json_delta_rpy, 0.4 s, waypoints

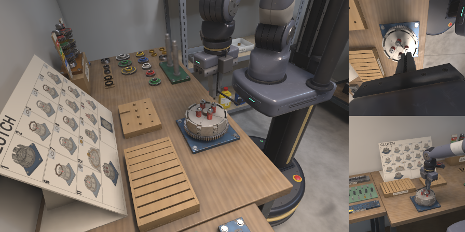R 394 186 1023, 0 0 -100, -97 -23 0, 4. Base. Camera 635 631 1344, -20 -75 -63, -95 31 -8

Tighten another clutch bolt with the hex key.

{"arm": {"position": {"x": 0.3, "y": -0.6, "z": -2.0}, "rotation": {"roll": -0.3, "pitch": -0.1, "yaw": 55.7}, "grip": 0.00}, "base": {"forward": 0.0, "left": -0.1, "turn_left": 0.0}}
